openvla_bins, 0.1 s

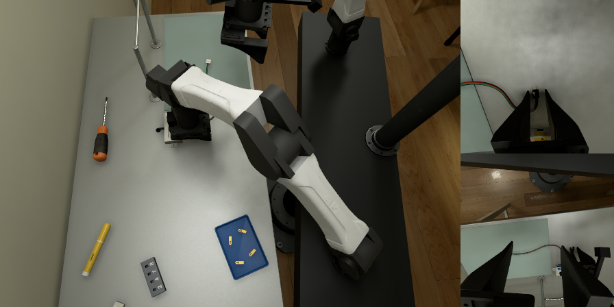R 78 -254 702, -4 41 91, -13 90 -41, 75. L -59 -53 813, 1 39 92, 8 92 -39, 24. Camera 1546, 1 -38 -93

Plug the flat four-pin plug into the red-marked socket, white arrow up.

128 128 128 128 128 128 255 128 128 128 128 128 128 1
